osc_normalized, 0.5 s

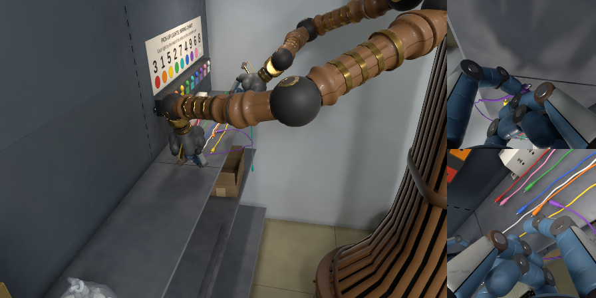R 710 -52 1135, 73 9 -68, -68 -3 -73, 0, tips 0 25 139, 17 0 179, 0 -23 92, -17 0 179. L 783 208 1023, -2 -40 -91, 61 72 -33, 0, tips 0 -27 138, 13 0 159, 0 22 92, -13 0 160. Base. Camera 399 1190 1641, 24 -84 -48, -97 -24 -5

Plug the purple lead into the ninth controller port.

[0.022, 0.693, -0.108, 0.115, -0.056, 0.467, 1.00, 0.000, 0.000, 0.000, 0.000, 0.000, 0.000, 0.000, 0.000, 0.000, 0.000, 0.000, 0.000, 0.052, 0.107, 0.001, -0.031, -0.019, -0.471, 1.00, 0.000, 0.000, 0.000, 0.000, 0.000, 0.000, 0.000, 0.000, 0.000, 0.000, 0.000, 0.000, 0.000, 0.000, 0.000]
